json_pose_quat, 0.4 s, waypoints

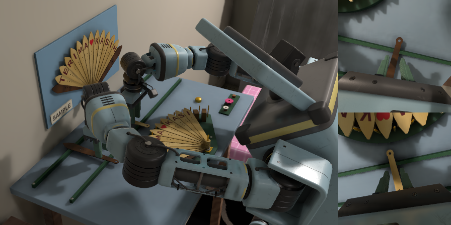R 645 -23 838, 0 0 -100, -1 100 0, 29. L 645 190 844, 0 -2 -100, 0 100 -2, 30. Base. Camera 45 1042 1700, 33 -75 -57, -91 -42 3
{"right": {"position": [0.645, -0.023, 0.838], "rotation": [0.000, 0.006, -1.000, 0.002], "gripper": 0.029}, "left": {"position": [0.645, 0.190, 0.844], "rotation": [0.001, 0.002, -1.000, 0.008], "gripper": 0.030}, "base": [0.000, 0.000, 0.000]}

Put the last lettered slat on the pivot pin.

{"right": {"position": [0.645, -0.023, 0.824]}}
